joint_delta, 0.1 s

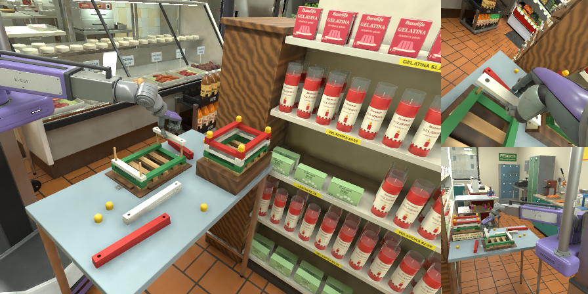R joints -20 87 120 33 -67 -64, 627 321 131, 1 1 -100, 23 97 1, 19, tips 15 29 122, 23 64 123, 6 63 123, -8 29 64, -17 31 57. Torso joints 705. Base. Camera 1162 -513 656, -29 81 -50, 92 39 9

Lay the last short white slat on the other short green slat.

R500479502505518488485t501515495i499493498m499491497r500500499l501500501 B500500500
